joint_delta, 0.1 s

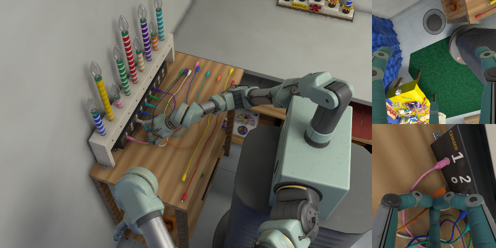R joints 40 25 -47 107 47 -103 142, 605 -146 42, 68 1 -73, 37 -87 33, 1, tips 0 -10 133, 5 3 129, -8 6 133. L joints 138 58 -111 107 -107 128 -88, 401 332 362, 0 0 -100, 0 -100 0, 142, tips 0 82 147, 71 -41 147, -71 -41 147. Torso joints 328. Base. Camera 192 618 1303, 18 -55 -82, -96 -27 -3

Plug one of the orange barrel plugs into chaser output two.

R507469500431443517522499t500508495i493496496m511493492 L500500500501500500500500 B500500500
